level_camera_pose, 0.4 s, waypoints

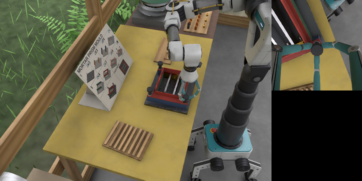R 209 1064 900, -1 100 0, 28 0 -96, 25, tips 0 -19 198, 17 10 199, -16 10 199. Base. Camera 1166, -3 74 67, 100 4 0
R552766475499600500528500404025t500500500i500500500m500500500 B500500500

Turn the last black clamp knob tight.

R552766475499600500528500404032t500496500i503502500m497502500
